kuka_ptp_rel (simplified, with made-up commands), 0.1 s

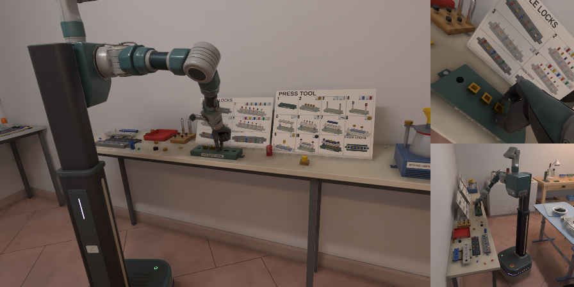R joints 94 117 -139 114 -157 21 -122, 270 -480 41, 1 -1 -100, 96 -26 1, 15, tips 16 26 124, 15 66 126, 6 45 64, -10 42 57, -22 41 51. Torso joints 770. Base. Camera -926 -598 457, 94 11 -31, 9 -99 -8

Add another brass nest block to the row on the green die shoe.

GRIP(26.6)
SET_index({index_x 0.3, index_y 1.0, index_z -0.1})
SET_middle({middle_x 0.0, middle_y -0.6, middle_z 2.4})
SET_ring({ring_x 0.1, ring_y -0.8, ring_z 2.0})
SET_little({little_x 0.4, little_y -0.9, little_z 1.8})
